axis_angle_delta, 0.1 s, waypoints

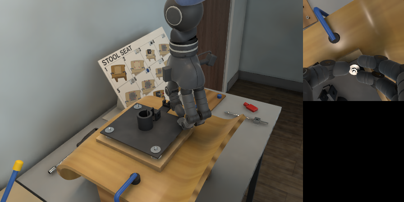R 394 -592 230, -1 0 -100, -12 99 0, 11, tips 0 -18 159, 15 16 160, -15 16 160. Base. Camera 601 -107 625, -21 -81 -54, -95 29 -7

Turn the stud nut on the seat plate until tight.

position: 0.3 -0.5 0.4; rotation: 0.01 0.00 1.00 43.8; gripper: 1.0; thumb: 0.0 -0.1 0.0; index: 0.0 0.0 0.0; middle: 0.0 0.0 0.0
base: 0.0 0.0 0.0
